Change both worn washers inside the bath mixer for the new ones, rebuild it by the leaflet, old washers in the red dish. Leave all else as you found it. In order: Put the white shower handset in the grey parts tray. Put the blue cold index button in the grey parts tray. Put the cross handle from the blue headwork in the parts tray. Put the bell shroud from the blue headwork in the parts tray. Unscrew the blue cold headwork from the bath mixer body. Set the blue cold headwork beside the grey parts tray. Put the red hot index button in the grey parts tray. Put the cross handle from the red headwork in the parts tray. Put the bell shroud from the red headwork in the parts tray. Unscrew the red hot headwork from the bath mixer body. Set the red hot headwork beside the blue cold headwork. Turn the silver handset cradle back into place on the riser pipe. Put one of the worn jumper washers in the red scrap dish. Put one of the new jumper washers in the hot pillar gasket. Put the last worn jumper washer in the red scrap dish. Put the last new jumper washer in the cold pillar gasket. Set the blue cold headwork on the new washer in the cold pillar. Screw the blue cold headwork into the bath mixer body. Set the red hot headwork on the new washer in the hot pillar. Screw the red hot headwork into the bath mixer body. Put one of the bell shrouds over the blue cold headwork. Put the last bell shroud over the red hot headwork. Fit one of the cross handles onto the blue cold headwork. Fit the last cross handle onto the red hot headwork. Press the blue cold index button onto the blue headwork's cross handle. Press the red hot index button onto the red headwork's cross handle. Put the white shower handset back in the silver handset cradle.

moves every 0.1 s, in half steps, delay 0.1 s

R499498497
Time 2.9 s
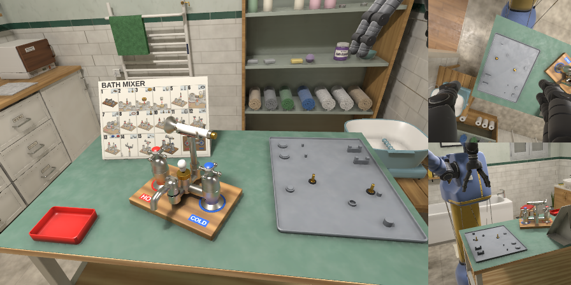C532 R596533395500600499401500485152t500408677i515590678m485590678e692440346

B498502506
B493506520
R493496495 B486511537
B481515550
B478517558
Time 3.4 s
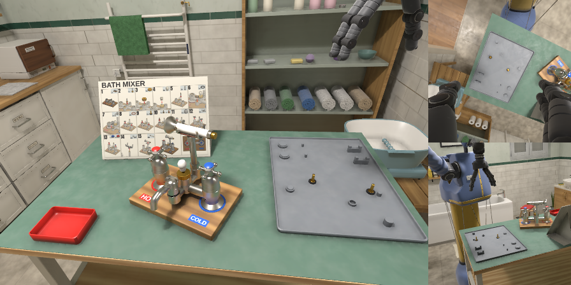C532 R580533393500600499403500477152t500408677i515590678m485590678e683440350

B478518559
B481516552
B486512538
B492506520
hold
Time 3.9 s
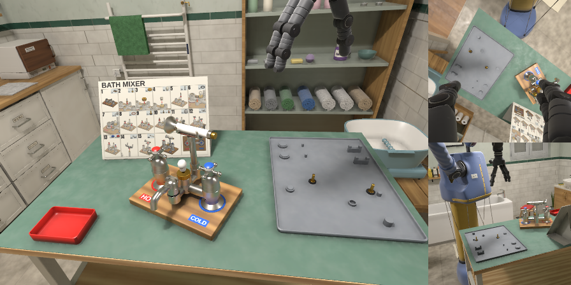C532 R544532383501600499408501460152t500408677i515590678m485590678e651440360

hold
hold
hold
hold
hold
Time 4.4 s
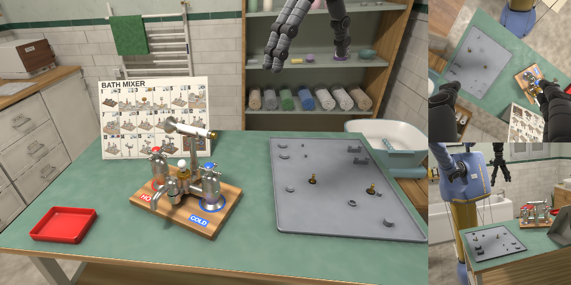C532 R543533383501600499408500460152t500408677i515590678m485590678e649440360

hold
hold
hold
hold
hold
hold
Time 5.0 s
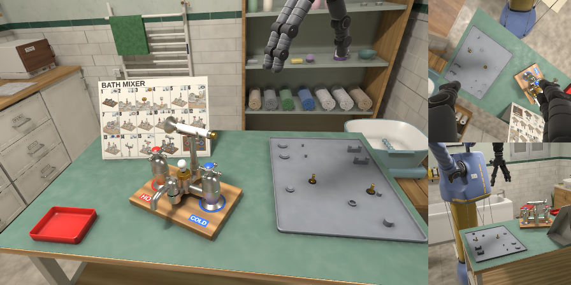C532 R544533383500600499408500460152t500408677i515590678m485590678e650440360

hold
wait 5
R471500504502498501500t500501500i500499500m500499500e475476495
R442504511502494501500t500510500i500490500m500490500e445452491
R413506517502484501500t500512500i500488500m500488500e419462505
R398510521502474501500t500511499i500489499m500489499e407484521
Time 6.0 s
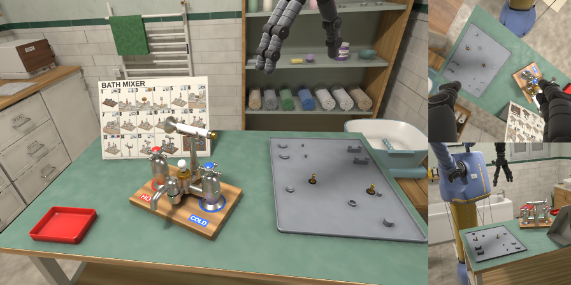C532 R538533384500600500409500458152t500411677i515587679m485587679e643434359

R392516525502468501500t500508499i500490499m500490499e401498526
R394520526502466501500t500507500i500489500m500489500e401502526
R395524525502464501500t500506500i500488500m500488500e400508525
R396526523502464501500t500506500i500488500m500488500e400510521
R398534521503464502500t500507500i500488500m500488500e401516519
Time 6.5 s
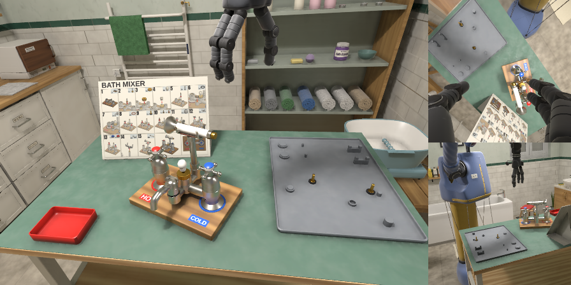C532 R510539392501600499425500434118t500427677i515568678m485568678e614431365

R400542521503464502500t500508500i500488500m500488500e403522520
R405552522503468502500t500509500i500488500m500488500e406530520
R412560522502476501500t500509500i500488500m500488500e410538521
R427570517501486503500t500509500i500488500m500488500e426548522
R445574513t500509500i500488500m500488500
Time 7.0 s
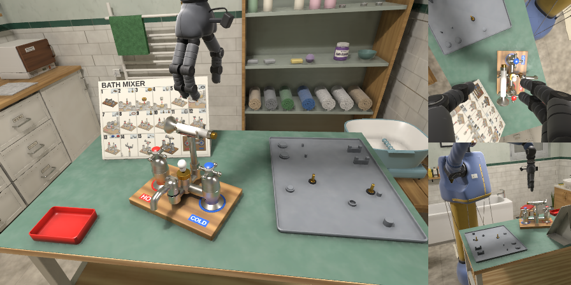C532 R483552398501600499448500415088t500439677i515549678m485549678e586437369

R469564506t500509500i500488500m500488500
R486544500503500502500t500511500i500488500m500488500
R495526497t500512500i500495500m500495500
R498514496t500512500i500496500m500496500
R497504498t500512500i500498500m500498500
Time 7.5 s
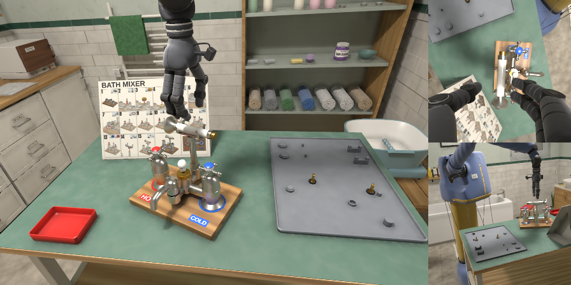C532 R475568400500600500450500413056t500454677i515533678m485533678e578446374

Rt500502500i500497500m500497500
Rt500508498i500492498m500492498
R499498497t500502500i500499500m500499500
Rt500509498i500495499m500495499
Rt500501501i500504501m500503501
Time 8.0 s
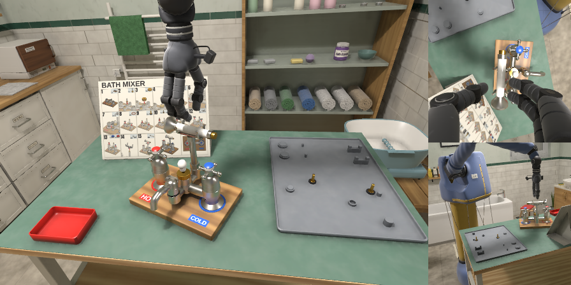C532 R475568400500600500450500413038t500466676i515527677m485527677e578447374

R499496494t500501501i500503501m500503501
hold
R499496494
hold
hold
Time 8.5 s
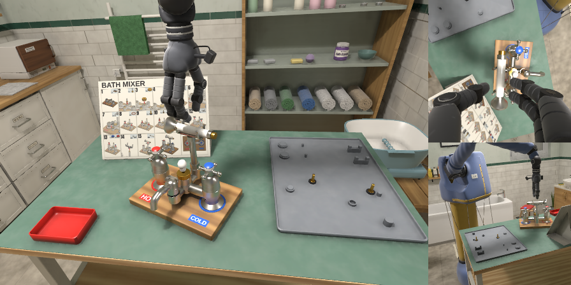C532 R475568400500600500450500413039t500468677i515530678m485530678e578447374

R493516495500498500500
R489534495
R491546496e479528512
R495546497
R498536496
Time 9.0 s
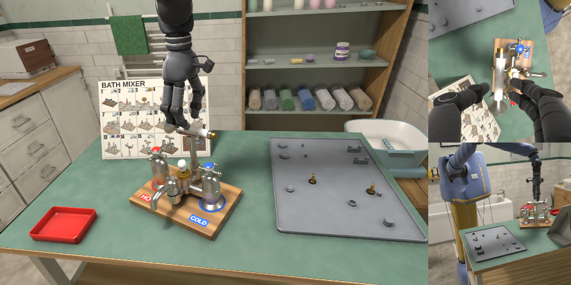C532 R474575400500600500451500413040t500468677i515530678m485530678e576450376

R499528497
R499518497
R499510497
hold
hold
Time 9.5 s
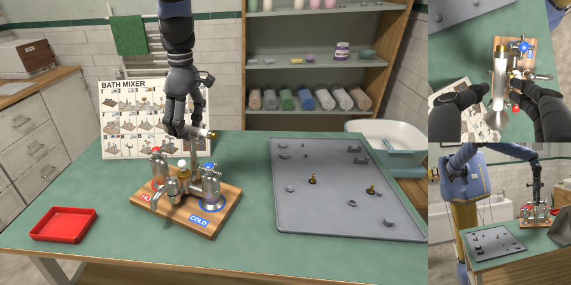C532 R474582400500600500451500413040t500468677i515530678m485530678e575454378

hold
R501498498t500509500i500491500m500491500
Rt500513500i500488500m500488500
R501498498t500513500i500487500m500487500
Rt500504499i500497499m500497499
Rt500508496i500495497m500495497
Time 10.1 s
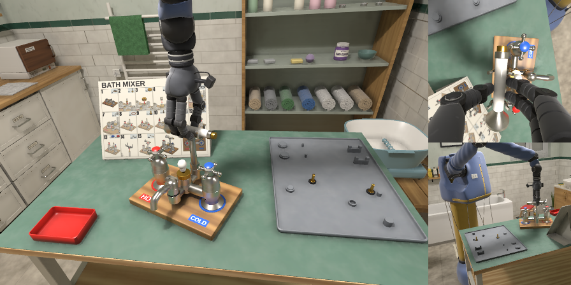C532 R474583400500600500451500413019t500479677i515520679m485520679e575455378

Rt500515493i500489495m500489495
Rt500518492i500486495m500486495
R499494497
R499480497t500517493i500486495m500486495
R499464497
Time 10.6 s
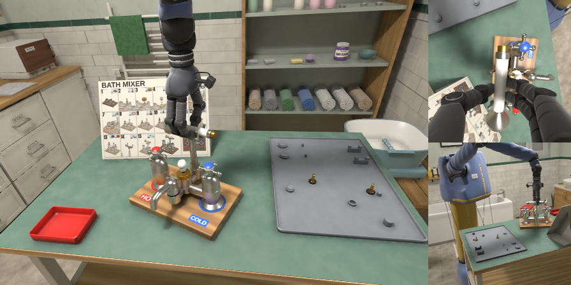C532 R474583400500600500451500413016t500481676i515519677m485519677e575455378

R501448496
R509440497e507468486
R535446505500502500500
R565460511500506500500
R589480516500514500500
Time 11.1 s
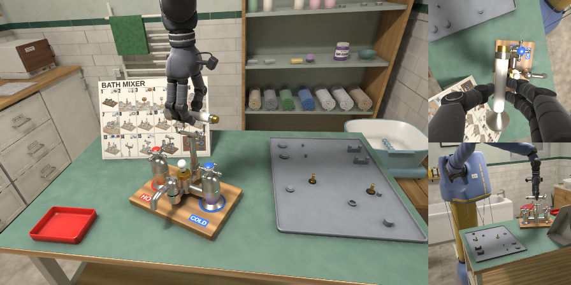C532 R478571401500600500450500413016t500481676i515519677m485519677e580447375

R600492518498520499500e586502506
R601500519498524499500e584506505
R600504518501526498500e587512504
R600508518501528498500e589518506
R602512518498528499500e588520503
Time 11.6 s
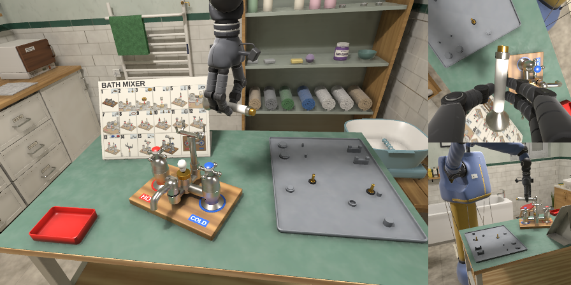C532 R502569406500600500437500423016t500481676i515519677m485519677e605447376

R601514519498530499500e588522500
R601518519500530500500e586526496
R600518518501532498500e584528495
R601520516501532498500e582530494
R598524517500532500500e579532492
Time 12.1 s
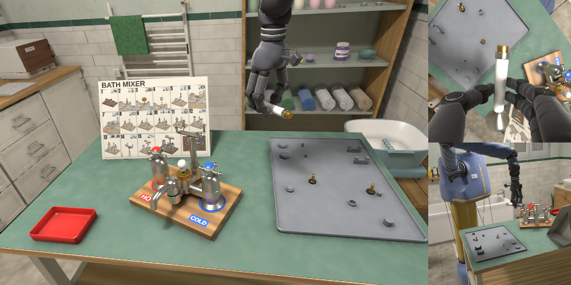C532 R532574412500600500416500446016t500481676i515519677m485519677e630453375

R598526517500532500500e578534489
R598528517500532500500e575536486
R597530518501532498500e574536485
R597532518501532498500e569538485
R595534517500532500500e567540484
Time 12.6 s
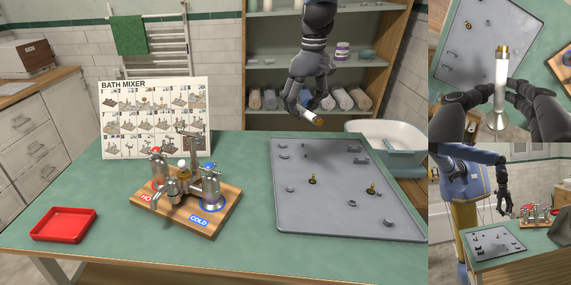C532 R560583418499600500403499474016t500481676i515519677m485519677e653461371

R593538516500530500500e566542482
R593540516501528498500e561542482
R591544517501526498500e559548482
R587548514501524498500e563568483
R585556515501520498500e557570484
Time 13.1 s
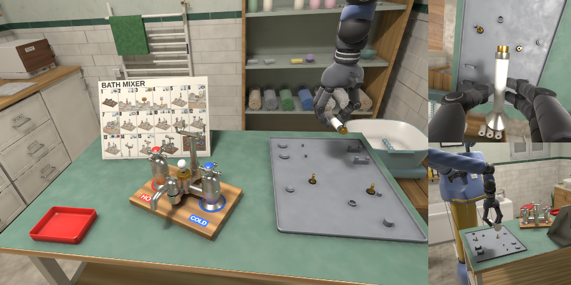C532 R586595423500600500400500502016t500481676i515519677m485519677e671472365

R580562514501516498500e545554485
R565564511501510498500
R549562507
R529552503e516542499
R514536500e512544501
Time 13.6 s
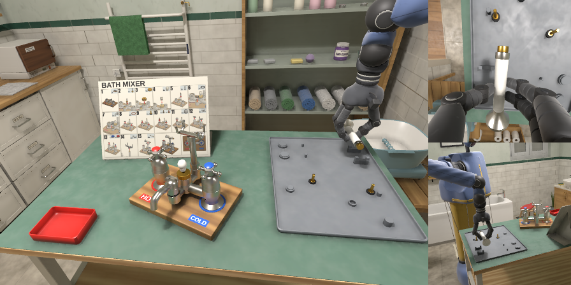C532 R605612427500600499401500514016t500481676i515519677m485519677e682486361

R506520499
R499510497
R498502496
hold
hold
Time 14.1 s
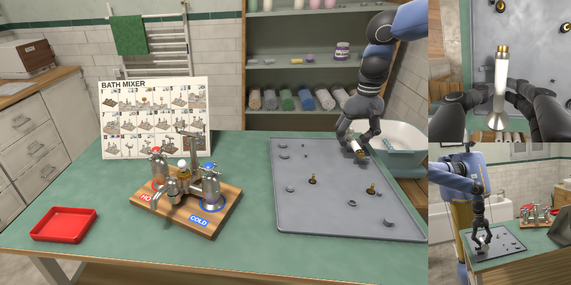C532 R607619428500600500401500514016t500481676i515519677m485519677e684492361

hold
hold
hold
R498494499
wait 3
R501496496
R505496496
R509496497
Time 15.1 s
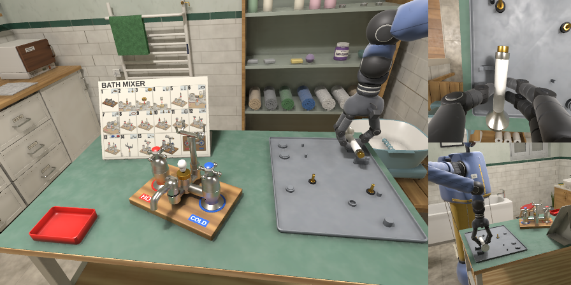C532 R607619428500600500401500514016t500481676i515519677m485519677e684492361

R509496497
R511496495500498500500
R511498495
R509498497
R508498496
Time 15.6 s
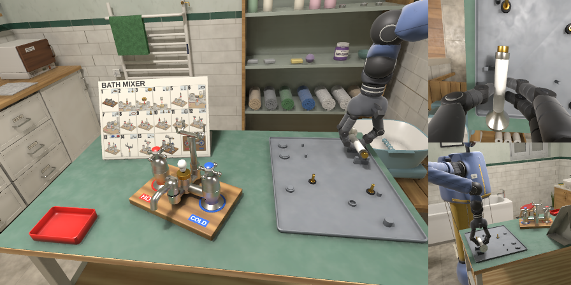C532 R610619427500600500401500513016t500481676i515519677m485519677e686493360

R508498496
R508498496
R508500496
R508502496
R507504497
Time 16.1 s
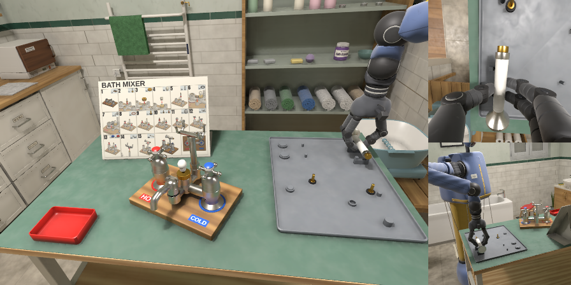C532 R613620427500600500401500513016t500481676i515519677m485519677e688494359

R502504497
R499506497e504520501
R499506497e504526501
R499506497e501522503
R498502499e498510503
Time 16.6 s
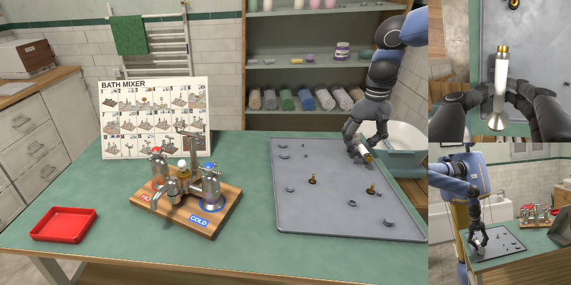C532 R614623427500600500401500513016t500481676i515519677m485519677e689497358

R498502499
R499502497
R499500497
R499500497
R497500498
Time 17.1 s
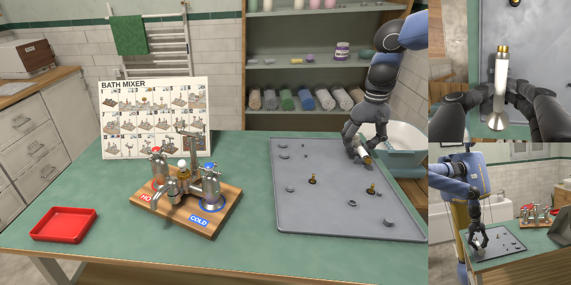C532 R614625427500600500401500513016t500481676i515519677m485519677e689498359

R497500498
R499500497
R499500497
R499500497
R499500497
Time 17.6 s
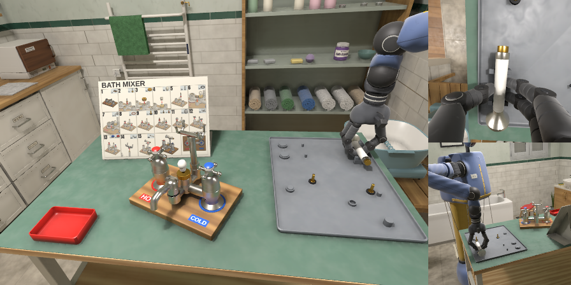C532 R614626427500600500401500513016t500481676i515519677m485519677e688499359

R499500497
R499500497
R499500497
hold
hold
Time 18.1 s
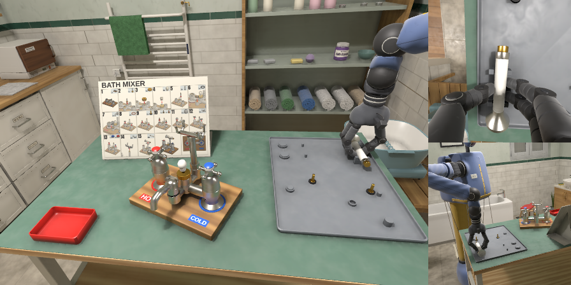C532 R614627427500600500401500513016t500481676i515519677m485519677e688499359

hold
R499500497
R499502497
R499496497
hold
hold
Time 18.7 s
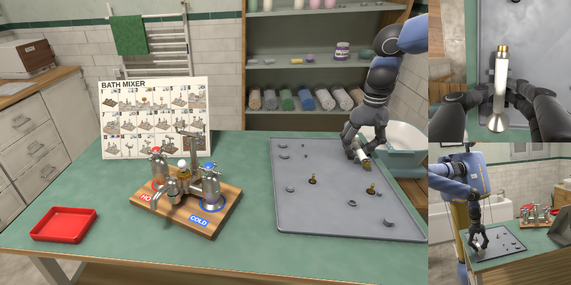C532 R614628427500600500401500513016t500481676i515519677m485519677e688499359

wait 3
Rt500515494i500488496m500487495
Rt500507497i500495498m500494498
Rt500499500i500501500m500501500
Rt500498500i500502500m500502500
Rt500497500i500503500m500503500
Rt500497500i500503500m500504500
Rt500491500i500508500m500508500
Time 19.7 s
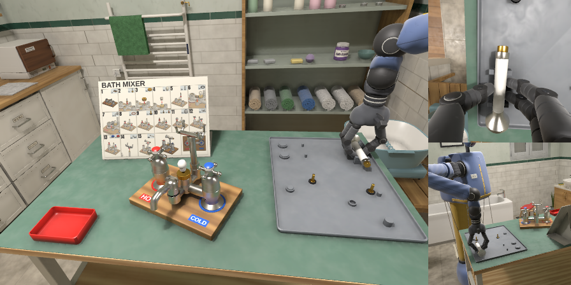C532 R614628427500600500401500513020t500478676i515521677m485521677e688499359

Ri500508500m500508500
Ri500506501m500506501
hold
Rt500499501
R497480498i500501500
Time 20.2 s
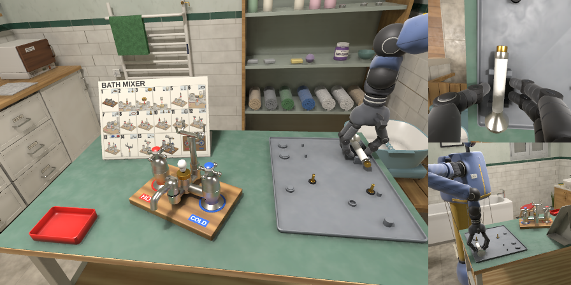C532 R614628427500600500401500513038t500469676i515530678m485530678e688499359

R493456495
R473438486500496500500
R447432475500492500500
R424434469500486500500e473472518
R415442465500478500500e465466522
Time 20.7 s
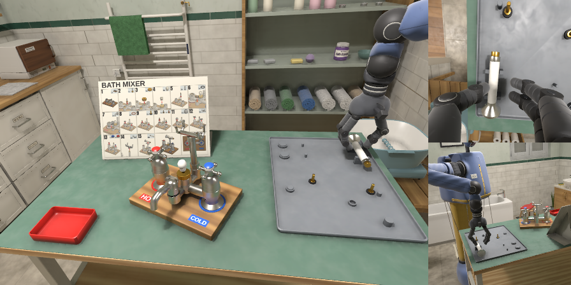C532 R608616425500600500401500510040t500468677i515530678m485530678e688496359

R409448463500474500500e457466526
R406452459498472499500
R405456458497470501500
R404460460499468502500
R404462460500468500500e439470531
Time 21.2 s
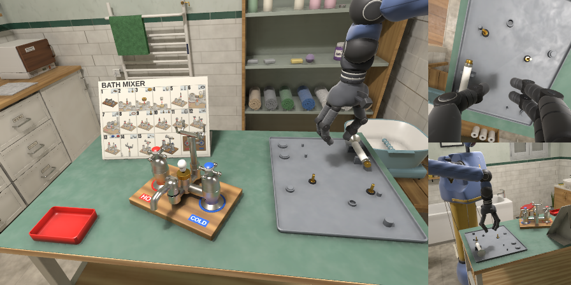C532 R586604416500600501401500489040t500468677i515531678m485530678e676487366

R402462459500468500500e435464530
R402464459497466501500e432472531
R403466457497464501500e429472529
R403468457500466500500
R402468459500466500500
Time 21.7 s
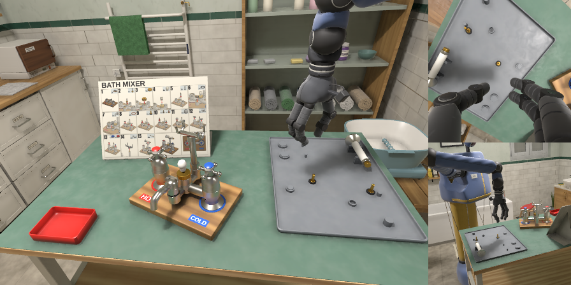C532 R558594404500600500411500455040t500468677i515531678m485530678e657477375

R400472458499466502500e419468522
R400472458499466502500e409444512
R400474458500468500500e410448511
R399474456500470500500e412468512
R400478458499470502500e412482512
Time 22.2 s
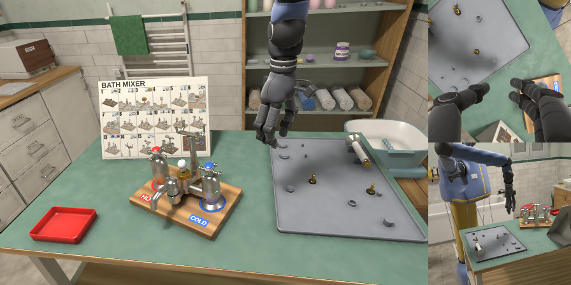C532 R531587393500600500429500429040t500468677i515531678m485530678e632465380

R400482458499472502500e413486510
R400486458501476503500e409490508
R399490456502480501500e408494507
R403496457500486500500e409500505
R410504462e412508504
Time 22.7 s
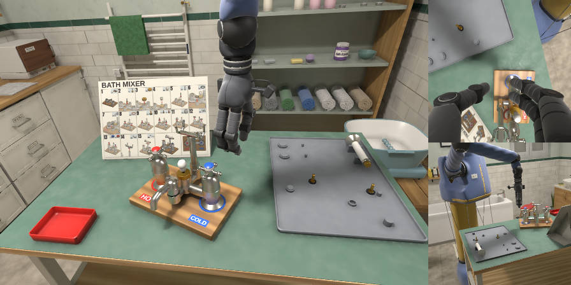C532 R503583382500600500448500414040t500468677i515531678m485530678e606460382

R433512470e438514505
R458518480e464518507
R479518488e481518506
R490512493
R496506495
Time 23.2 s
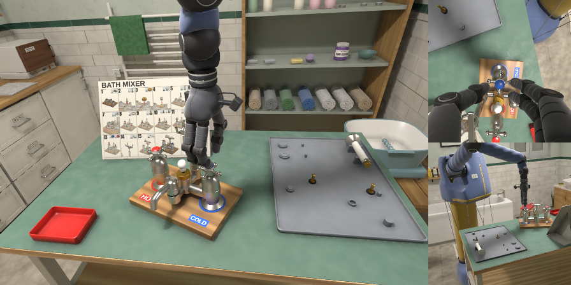C532 R488587376501600500451500413040t500468677i515531678m485530678e589462383

R498500496
hold
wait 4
R499498497
hold
R499500497
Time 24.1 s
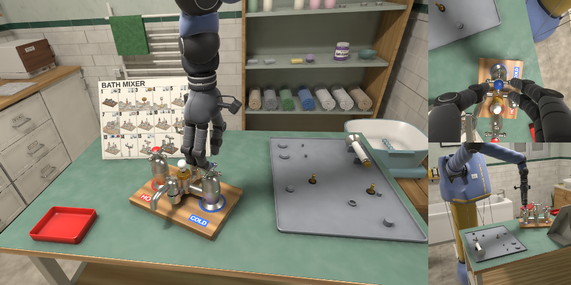C532 R487588375500600500451500413040t500468677i515531678m485530678e589463383

hold
R499498497
Rt500502500i500498500m500498500
R500500500t500506500i500495500m500494500
R500504500i500495500
R500506500t500502500i500499500m500498500
